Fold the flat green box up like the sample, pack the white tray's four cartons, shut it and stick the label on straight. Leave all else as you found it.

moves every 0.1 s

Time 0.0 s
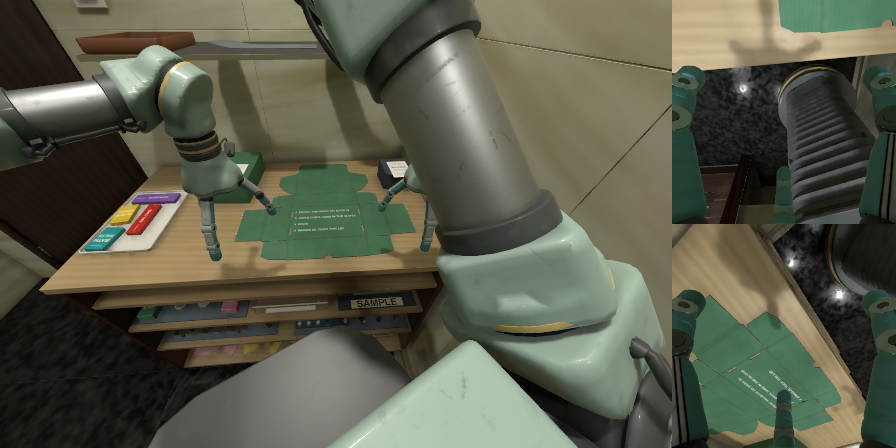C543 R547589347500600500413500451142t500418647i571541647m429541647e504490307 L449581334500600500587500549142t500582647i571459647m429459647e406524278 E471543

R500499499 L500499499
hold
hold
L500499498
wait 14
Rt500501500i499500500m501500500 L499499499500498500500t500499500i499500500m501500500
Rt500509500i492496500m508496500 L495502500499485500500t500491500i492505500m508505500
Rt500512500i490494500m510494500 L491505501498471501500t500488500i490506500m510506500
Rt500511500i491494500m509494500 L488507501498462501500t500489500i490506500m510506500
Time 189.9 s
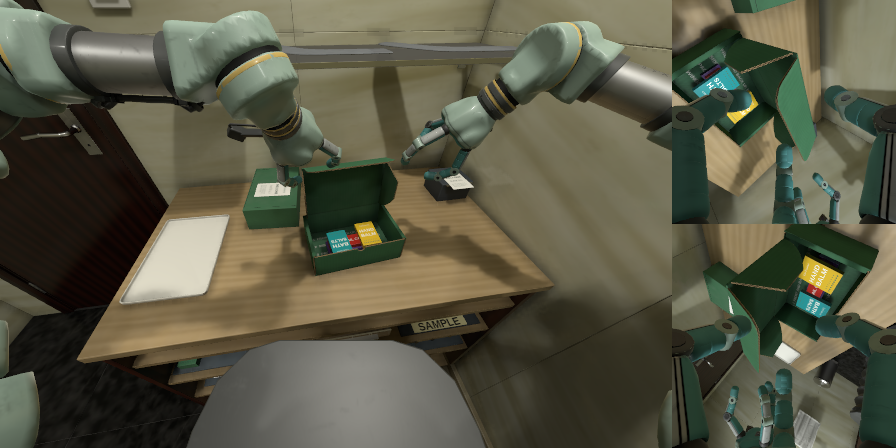C543 R545561365447579529494530405065t500459644i535520643m465520643e619532294 L487557356515575564457446573071t500547647i536479646m464479646e411512305 E500543

R484483523522500493500 L484496525499500493500t500496499i493504499m507504499
R483489531519500494500 L488501526t500488497i483510495m518510495
R485496537512500496500 L492503525t500498500i499501500m502501500
R487502537e475499521 L493504523t500498500i506497501m495497501e501507505
R491505532 L494503519
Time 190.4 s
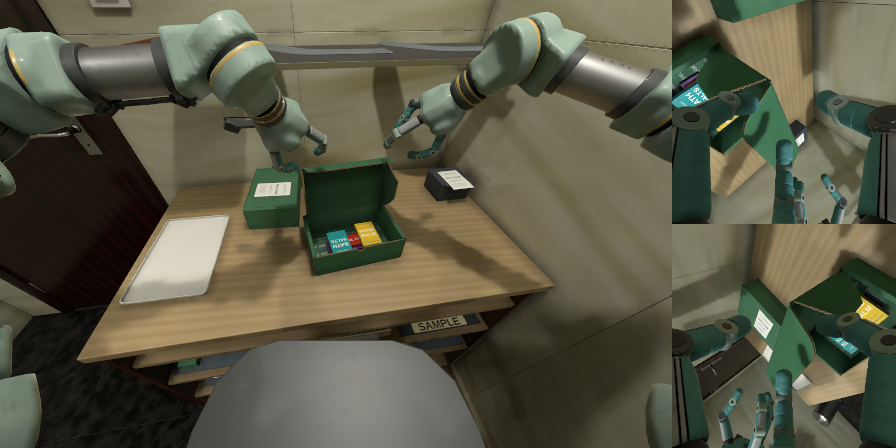C543 R538558381452575545497550414066t500459644i535520643m465520643e612529300 L482558368518575563455449573060t500541646i532482646m468482646e406518305 E500543

R492505525 L495502515m494496501
R495502515 L497501509
hold
hold
R500499498
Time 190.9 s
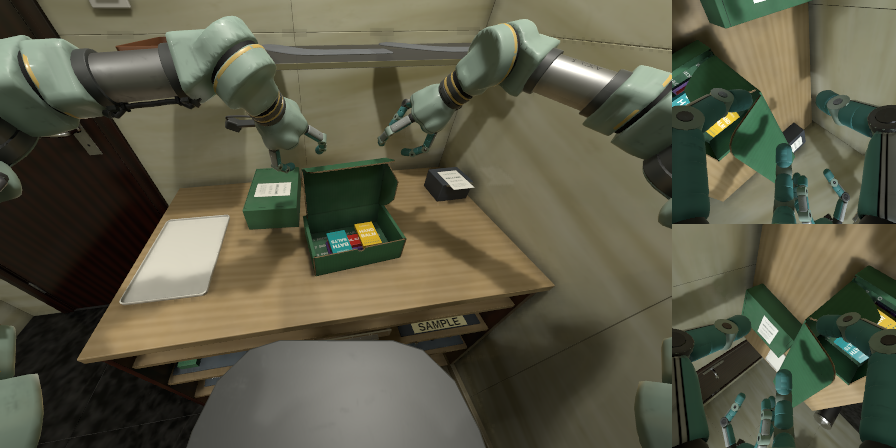C543 R537559386452575546497550414066t500459644i535520643m465520643e607530304 L481559371518575563455449573066t500541646i536480646m465479646e406520306 E500543

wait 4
R499498498 L499498498
hold
hold
hold
R499508496499498501500 L499508497500502498500
R499517494497496502500 L499517495499503496500
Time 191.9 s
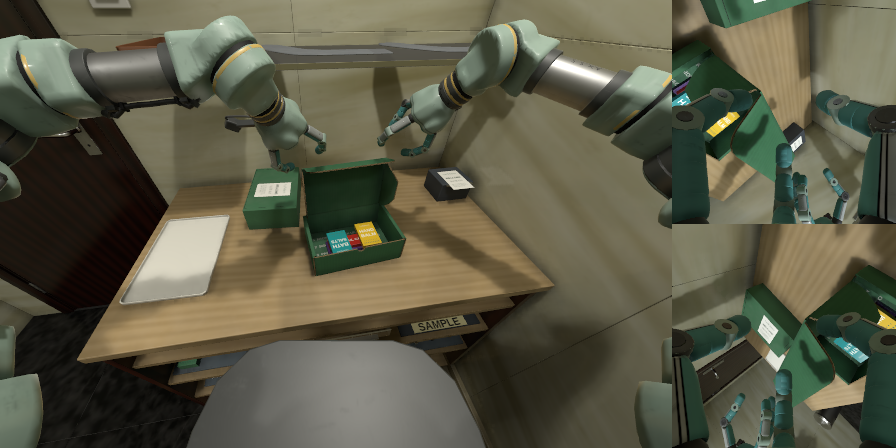C543 R536560386451575545497550414066t500459644i535520643m465520643e607530304 L481560371519575563455449573066t500541646i536480646m465479646e405520306 E500543

R499523492496495503500 L498524494498505494500
R499522492495495503500 L499523493497505494500
R500520490493493501500 L501520491494507495500
R500517489490491498500 L503517489491509497500
R498514490489490497500 L505515492488510498500
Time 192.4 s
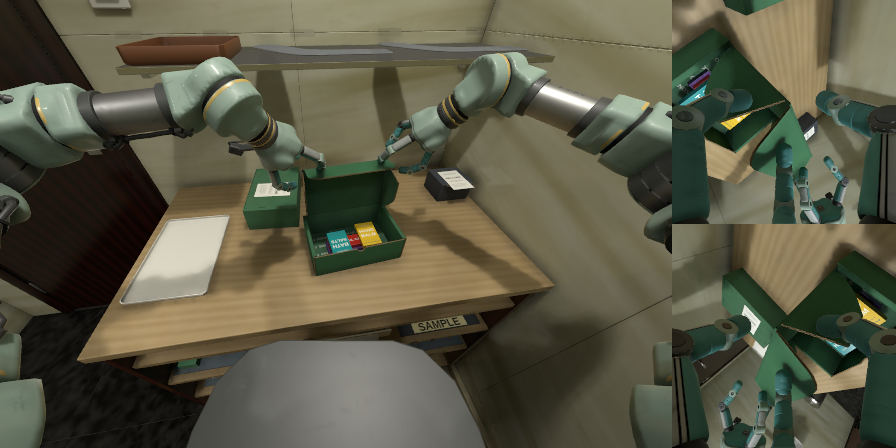C543 R536571382446578532505541409066t500459644i535520643m464520643e608536305 L482570367531578555459458581066t500541646i536480646m464480646e399530306 E500543

R495513493488491496500m500501500 L506514497487509498500
R490509496488492496500 L510510501488508498500
R486504497490494496500 L513505504489507498500
R485500495494496497500 L514502504490506498500
R488500492498497499500 L514502501491506499500m499498501
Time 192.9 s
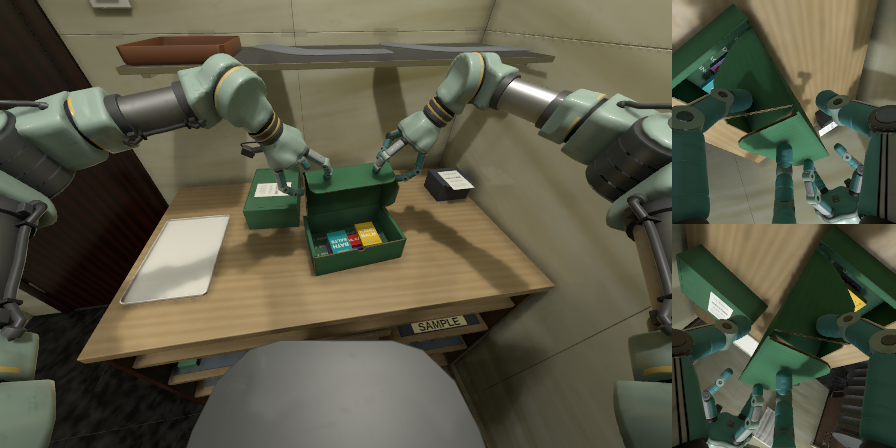C543 R533575380448584513518525405066t500459644i536520643m464521643e598535311 L486575367539584537468475592065t500541646i536480646m465480646e404533310 E500543

R494503487500495499500 L512506493490510499500
R500507481500492499500 L511510486489514500500
R504512476501489497500 L509515481488516502500i499499500
R504516474501488496500i499501500 L510518477489517504500
R504518473502488494500 L510520476491516506500
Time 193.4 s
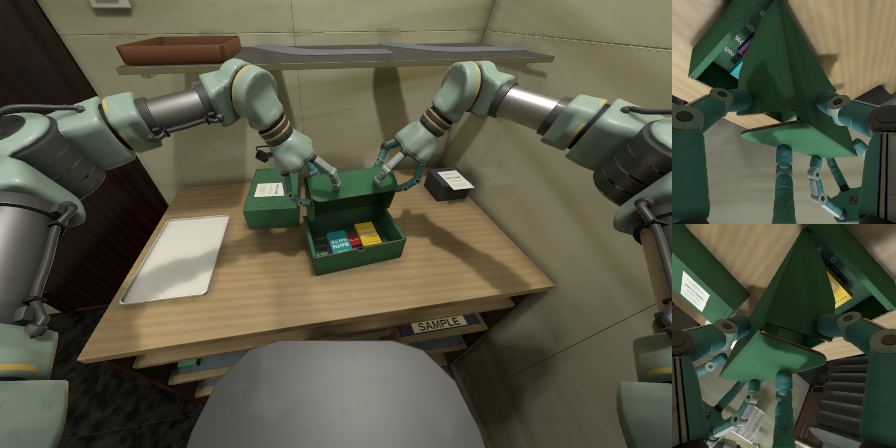C543 R531579371450586505532524408067t500459644i536520644m464521643e601536309 L492580361543590510490494599067t500541646i536479646m463479647e410536314 E500543

R504519474503490492500 L509520476493513508500t500500501m502500500
R505512479505498488500 L505514479496503513500
R507502485506506485500 L501505482498493518500t500497500i497502500m504503499
R512490491505507488500 L499497486498487520500t500493499i493505499m507506498
R517483497502505495500 L499493490498485520500
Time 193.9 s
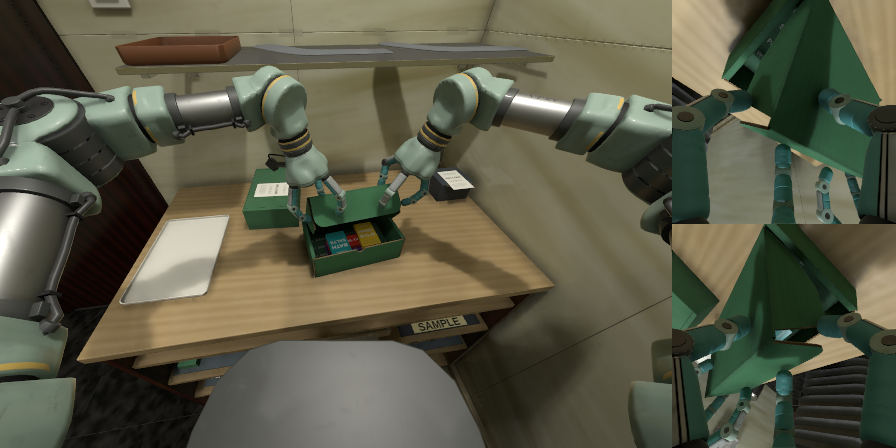C543 R535584363466593511538524411067t500459644i536521644m464521643e605532306 L493586352523597502493500600067t500543647i535480646m464478647e418530316 E500543

R524482502498506503500 L500491493497484519500t500492499
R528485505495510508500 L500492495497485518500t500493499i495502499m506506499
R527493506493515513500 L500495496498490512500m505506499
R524500506492518515500 Li496499499m503505499
R521506507491519516500 Lt500497500i497498500m502504500
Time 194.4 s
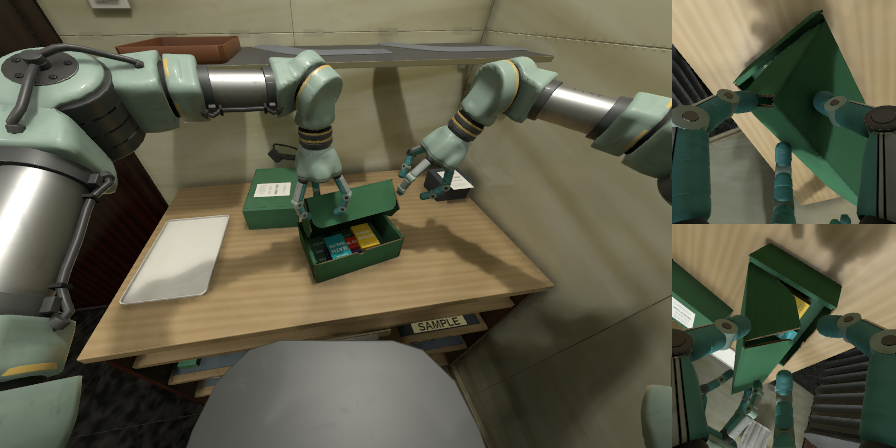C543 R545579365458590511522521405067t500458644i536521644m464521643e612534301 L493583350501600500474500597059t500538646i532483646m467480646e430521316 E500543

R520507507492519516500 Lt500498499i498498500m500503500
R520513506492520516500 Li499499500m500502500
R519519505492519516500 Lt500499500
R513532503494514512500 Li501500500m500501500
R505541502496508507500 Lt500500501
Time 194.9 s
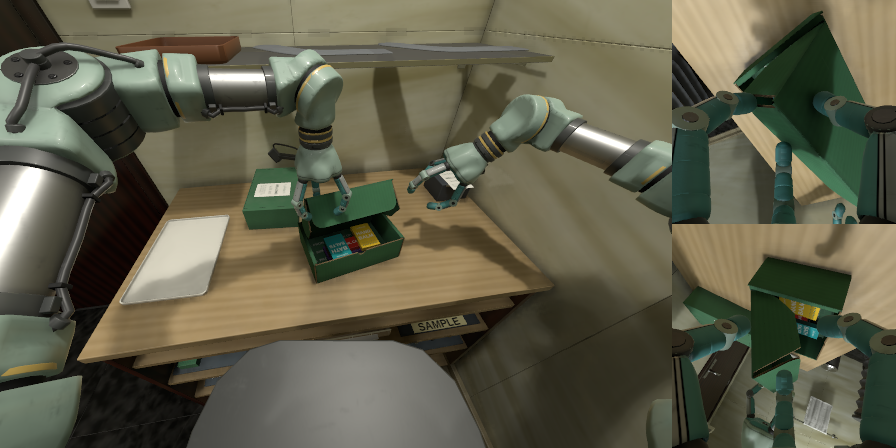C543 R555587369438577516485508401067t500458644i536521644m464521643e621547295 L493583350500600500474500597059t500538646i532481646m467481646e430521316 E500543

R498544499
R496540498e499519502
R496533498e497514503
R497525498
R498515499 L499500499m500501500
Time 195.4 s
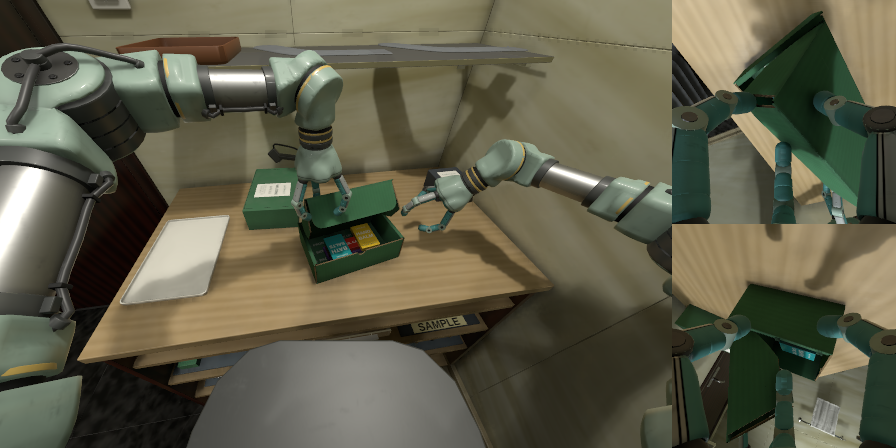C543 R555604369437576516482506402067t500458644i536521644m464521643e622556295 L493583350500600500474500597060t500539647i532481646m467480646e430521316 E500543

hold
hold
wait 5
R498498499
hold
hold
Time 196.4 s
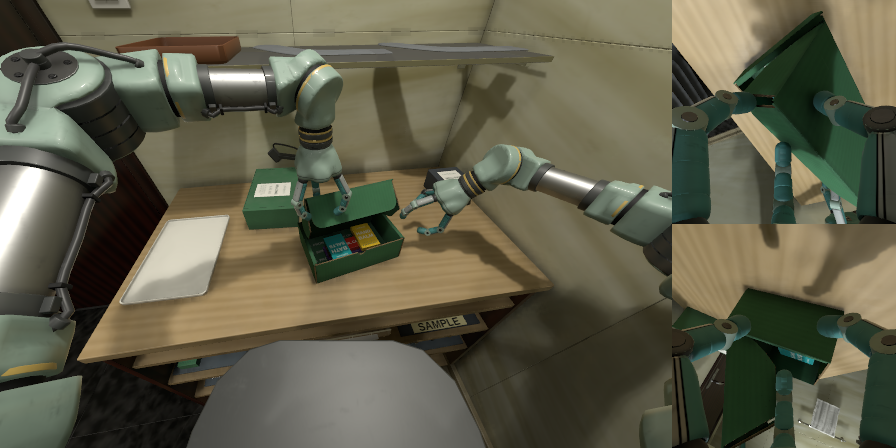C543 R554607369437576516482506402067t500458644i536521644m464521643e622556295 L493583350500600500474500597060t500539647i532481646m467480646e430521316 E500543

hold
R494499501501495500500
R489501503501490500500
R486508502500490500500
R486515499
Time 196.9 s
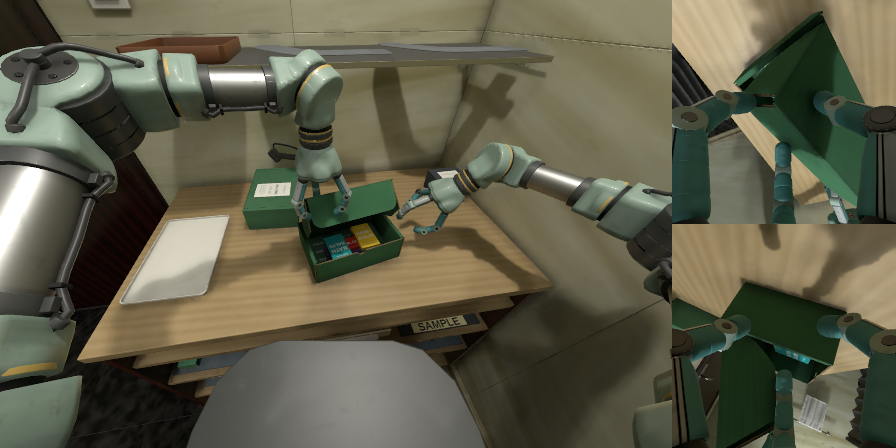C543 R551608370436576511491507401067t500458644i536521644m464521643e618557299 L493583350500600500474500597060t500539647i532481646m467480646e430521316 E500543

R490517496500498500500
R494515496 L499500498
R497510498 L499500494500497501500
R498508499 L499500490500494500500
R499504499 L499500486500492500500i501500500
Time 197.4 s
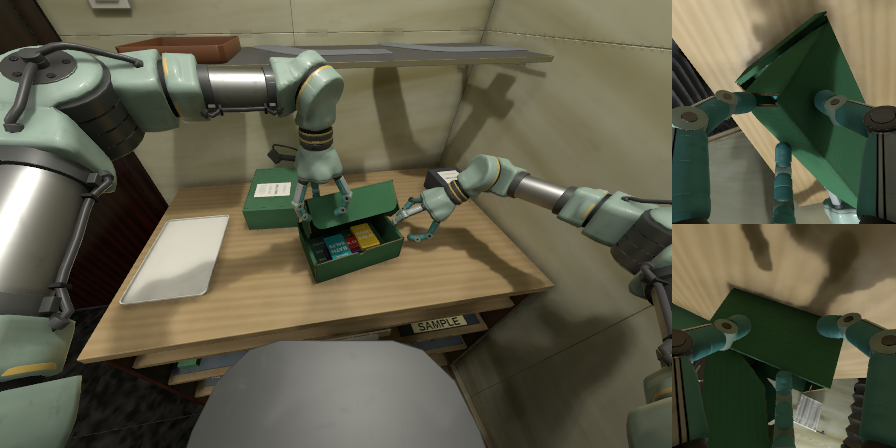C543 R549615369435576509493506400068t500458644i536521644m463521643e617561300 L493583348500600500471500596061t500540647i532481646m467480646e430521316 E500543

L500501487500492500500
Rm504499501 L505504493t500498499
L511508501
Rm506499501 L516513505502499501500
Rm506499500 L519517505506499502500
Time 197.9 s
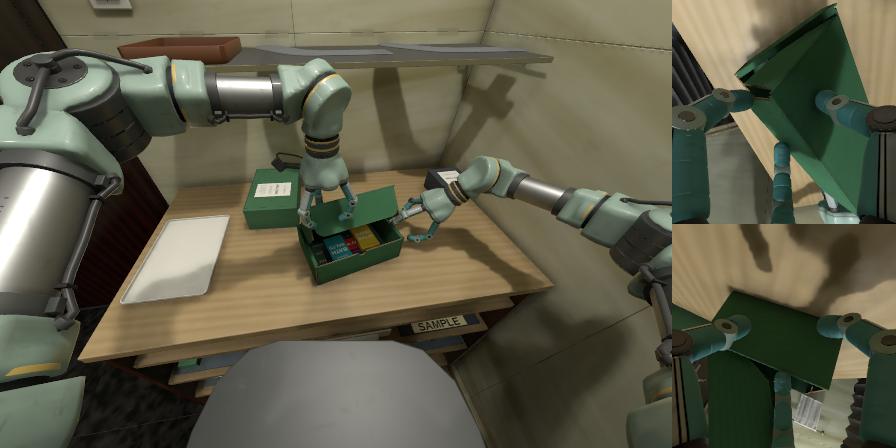C543 R549615369435576509493506400068t500458644i536521644m461521644e618561300 L495585346500600500464499593063t500541647i535481646m468479646e432523317 E500543

L519520502509500503500
Rm506500500 L517522498511501504500
L512523495512501504500t500497500i490503499m500502500
L507523493513500504500t500496500i492505499m501503500
R498498499m505502500 L504521492512500504500i494505499
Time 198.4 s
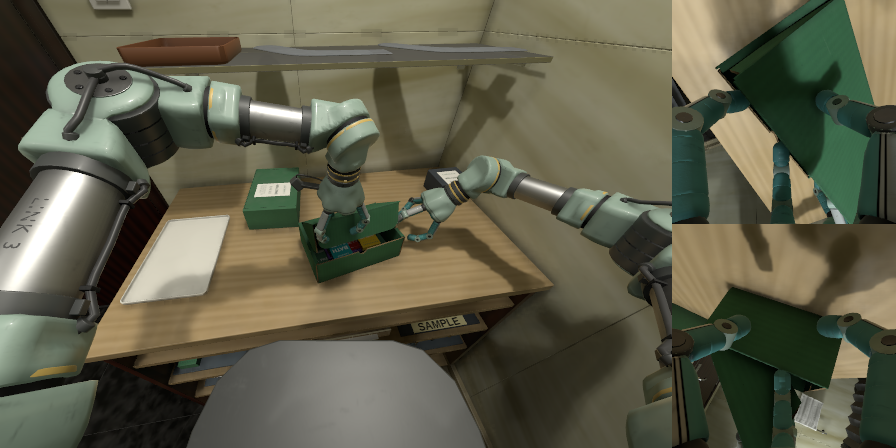C543 R549615369435575509493506400066t500458644i536521644m464519643e617561300 L502595346492598518464481591064t500540647i535477647m469478646e439525319 E500543

R498494499m505503500 L504520492510501503500m500504500
R499490500 L504520492502501500500t500498500i497504500m499504500
R501487500 L503518492494501497500i499504500m499503500
R505484501m500502501 L503515492488500495500i500503500
R509479503m497502501 L502511492485500494500
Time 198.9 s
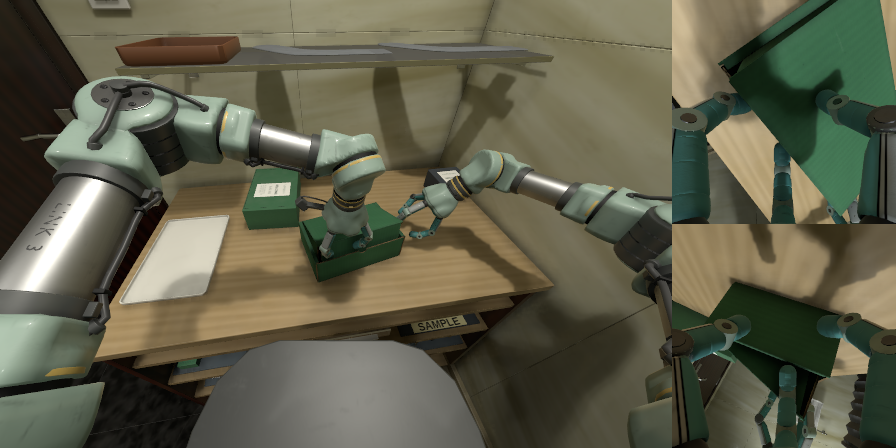C543 R550611369436576509493506400062t500458644i536521644m472521643e617559300 L504603342492598519464479591063t500541647i533479647m468479646e441529320 E500543

R518466507m494502501 L501510493485501494500t500499500i502501500m498501500
R525458509m495499500 L501507495486501494500
R520466506 L500507496488500495500
R509483502 L500506498490500495500t500499500i502499500m498499500
L499505499493500497500
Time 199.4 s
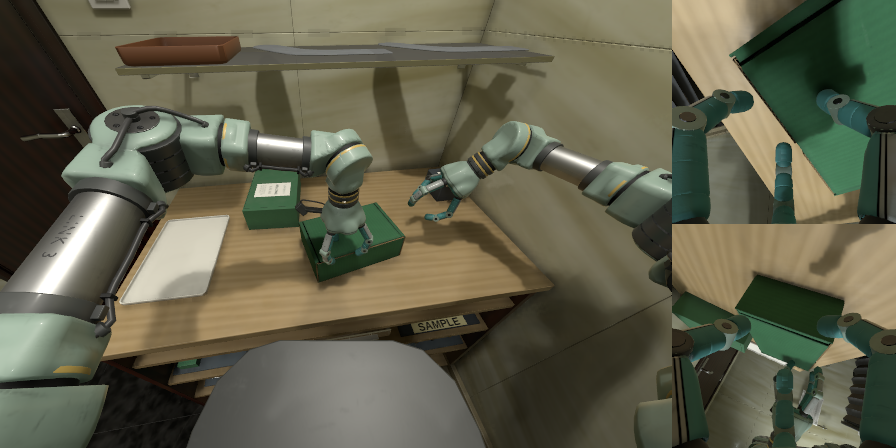C543 R558598372436576509493506400066t500459644i536521644m465521644e618552299 L505608339501600498464502593064t500542647i534480647m466480646e437537322 E500543

L499502499
hold
hold
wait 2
Rt500498501i502501501m498501501
Rt500489504i510505504m489505504
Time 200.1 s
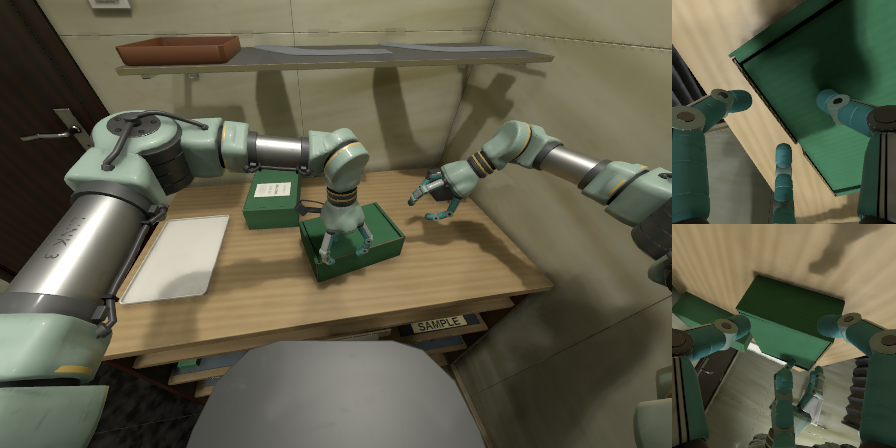C543 R558598372436576509493506400068t500457644i536522644m464521644e618552299 L505608339502600496464505593066t500542647i535479647m465479646e437538322 E500543

Rt500474505i523513505m477513505
Rt500465502i527515503m473515503
Rt500471500i523513500m477513500
Rt500483498i516509498m484509498
Rt500495499i509505498m491505498
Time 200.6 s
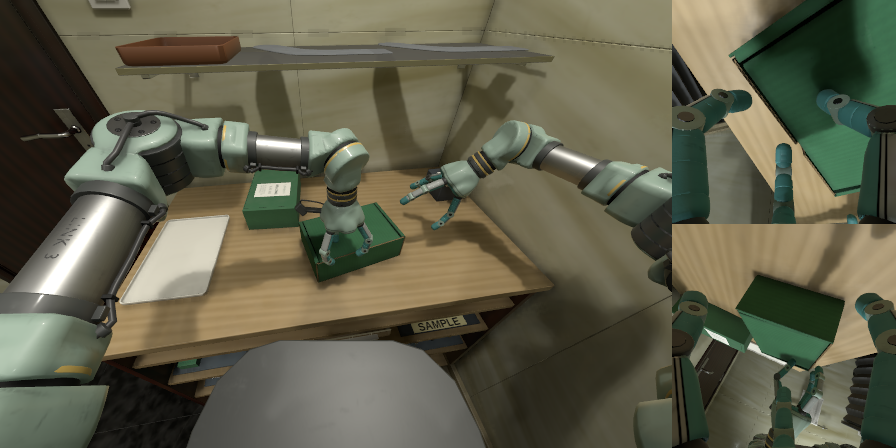C543 R558598372436576509493506400139t500420647i566538648m434538648e618552299 L505608339502600496464504593066t500542647i535479647m465479646e437538322 E500543

Rt500498499
hold
R503494501502501497500t500512500i493496500m506496500 L499495499t500508499i508496500m492496500
R510486506505502493500t500513500i490494500m510495500 L499485499499499499500t500511499i509495500m491495500
R522483513510505486500t500512500i490494500m509495500 L496477504498494497500
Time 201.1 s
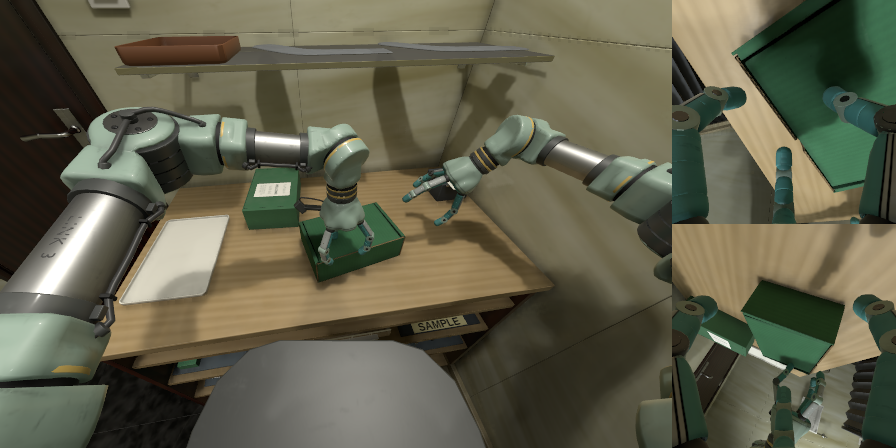C543 R561596374440579514492511401127t500430647i562536647m437536647e618551299 L505605339503600495463506593081t500549646i542476647m458476646e437537321 E500543

R534488521515507478500t500507499i491495499m508495499 L491476510496486493500t500504500
R542494527518509471500t500505499i491495499m508495499 L487481516493479490500
R546497531520510468500t500505500i490494500m509495500 L485487520492476489500t500499501
R547498532521510467500t500505500i490494500m510495500 L485492520492475488500
R549498532522510468500t500507500i489494500m510494500 L485493520492474488500
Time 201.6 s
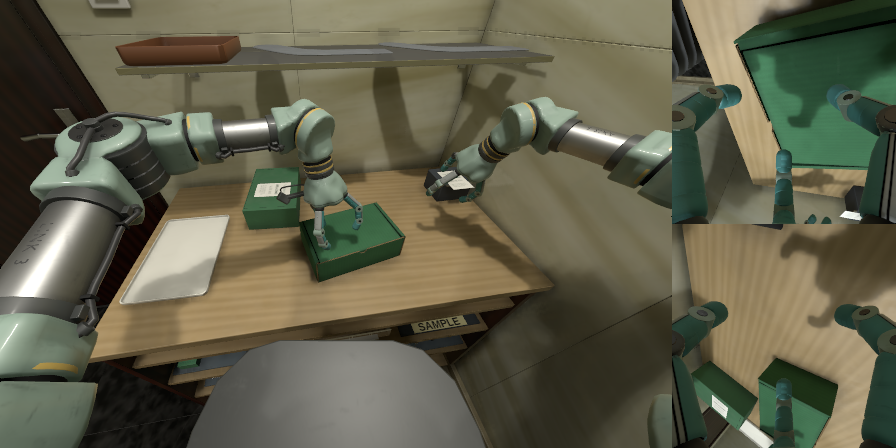C543 R583594389485588545491544411101t500438647i549528647m450529647e619542296 L500598348522597488436523573086t500551647i544475647m456475646e427539320 E500543

R549498532522510468500t500507500i490494500m510494500 L486493519492474488500
R549499532522510467500t500508500i490494500m510494500e490496509 L486493519492475489500
R545505531521510468500t500508500i490494500m510494500 L486493518493475489500
R540515529519509472500t500508500i490494500m510494500 L485493519493475488500
R529527522514506479500t500508500i490494500m510494500 L485493519493475488500
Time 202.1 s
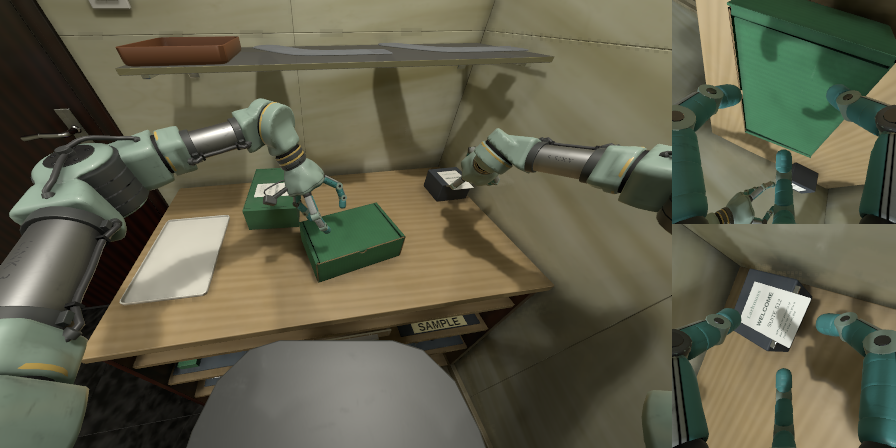C543 R606597405532564570508572431071t500450647i534520647m464521647e616541300 L494595357544589490419545538085t500551647i544474647m456475646e415547318 E500543

R516536514508503488500t500511500i490495500m511494500 L486493519492475488500
R505537506504501495500t500512500i496498500m505497500 L486493518492475488500
R501532502t500512500i496498500m505497500 L486494517493475488500
R500522500t500512500 L489494513494480491500
Rt500504499i491495498m509495498 L493496506497489495500
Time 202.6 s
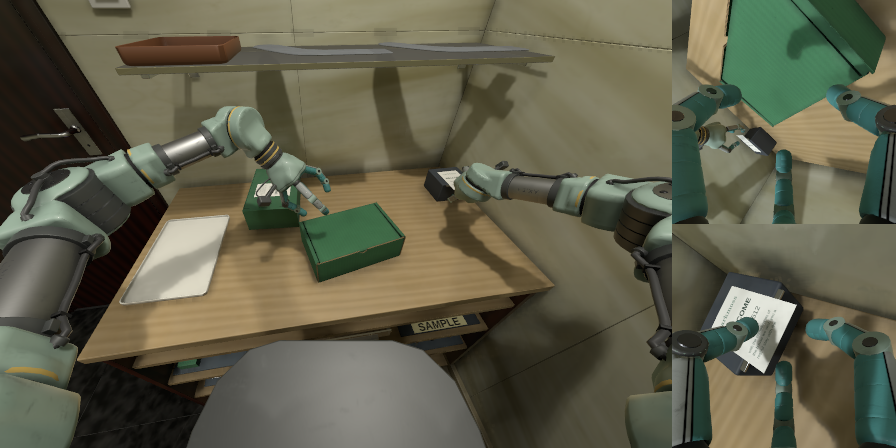C543 R610611408538558572512574434047t500467647i527516647m473516647e613552303 L489593366561579500421561500085t500551647i544474647m456475646e406554314 E500543

Rt500502500i499499500m502499500 L498498501
Rt500505499i495497498m506497498
Rt500503501i503502501m497502501
Rt500502500 L500499499500500500500
R499500501
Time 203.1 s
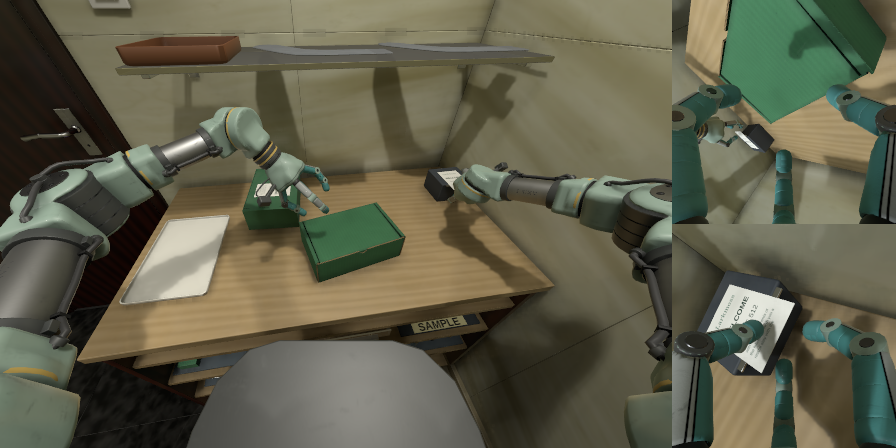C543 R609612408537558572512574434042t500470647i525515646m475515647e613553304 L489593366561579501421561499085t500551647i544474647m456475646e405555314 E500543

R500504504
R500505509500501499500
R499503512
R498500513
R497497512
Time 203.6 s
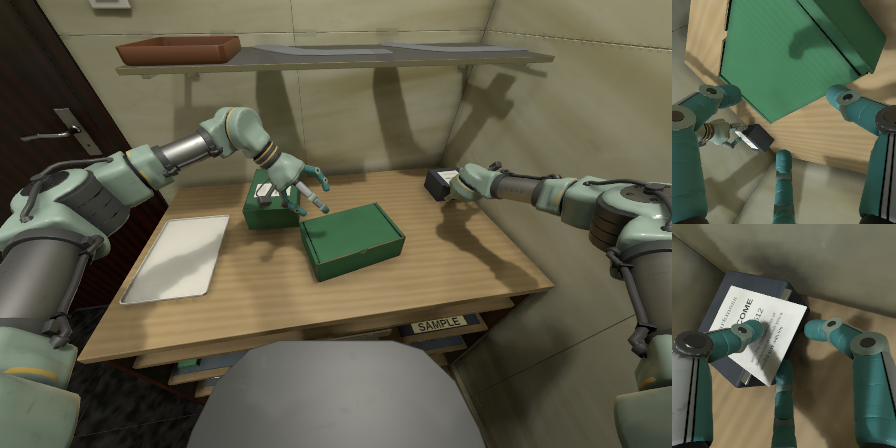C543 R609614413539558572512574434044t500470646i526515647m474515647e609555307 L489593366561579501421561499085t500551647i544474647m456475646e405555314 E500543

R498494508
R498491503
R500490500
hold
hold
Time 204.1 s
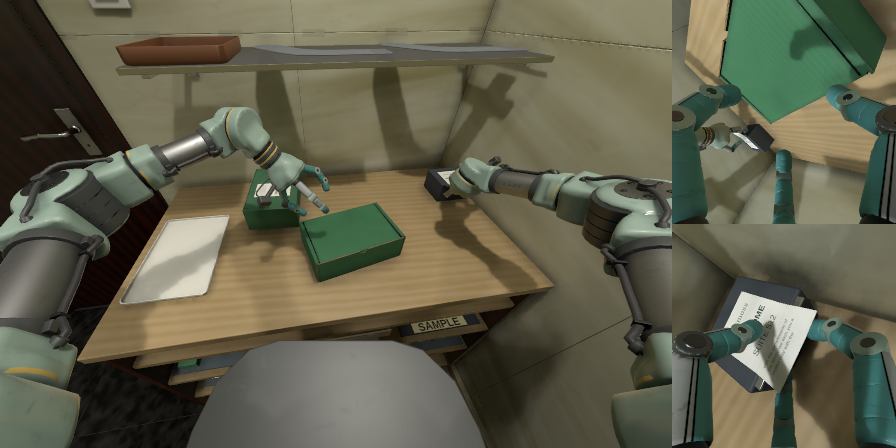C543 R609611415539558572512574434044t500470646i526515647m474515647e607555308 L489593366561579501421561499085t500551647i544474647m456475646e405555314 E500543

hold
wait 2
Rt500504500i496497500m505497500
hold
Rt500504501i496497500m505497500
Rt500504501i495497500m505497500
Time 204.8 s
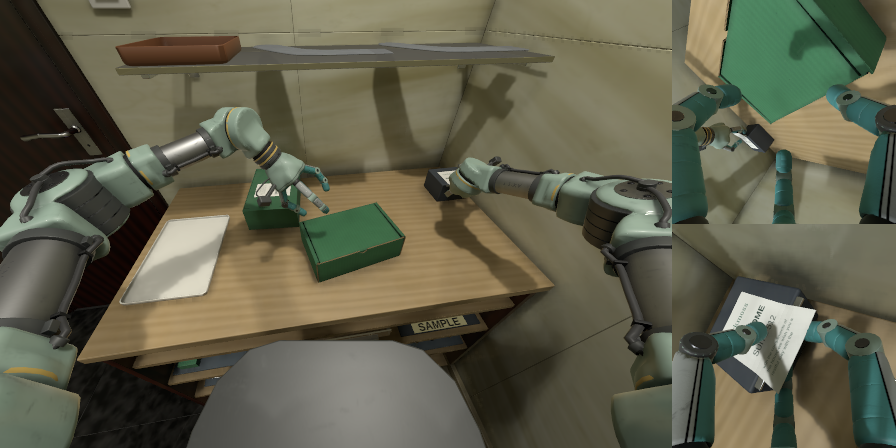C543 R609611415539558572512574434035t500474647i522512647m478513647e607555308 L489593366561579501421561499085t500551647i544474647m456475646e405555314 E500543

Rt500505500i495498500m505497500
Rt500506500i495498500m505497500
Rt500506500i495497500m505497500
Rt500506500i495497500m505497500
Rt500506500i495497500m505497500
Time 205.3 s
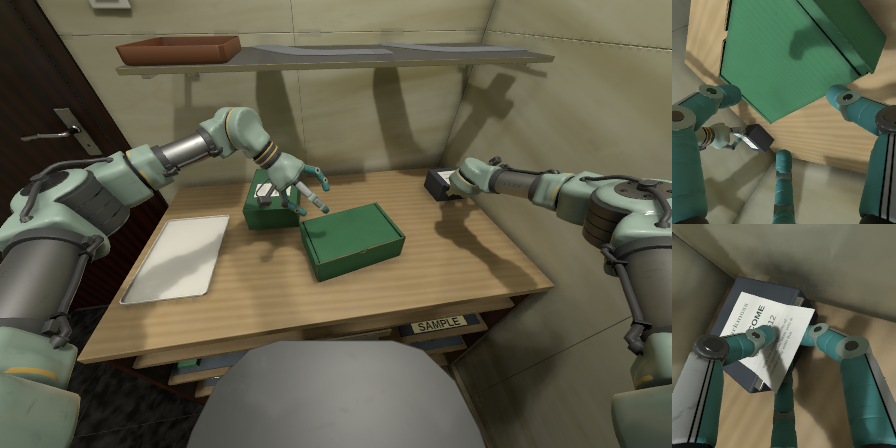C543 R609611415539558572512574434018t500483647i515509647m485509647e607555308 L489593366561579501421561499085t500551647i544474647m456475646e405555314 E500543

Rt500506500i495497500m505497500
Rt500506500i495497500m506497500
Rt500506500i495497500m501499499
Rt500501500i495497500
Ri494496499
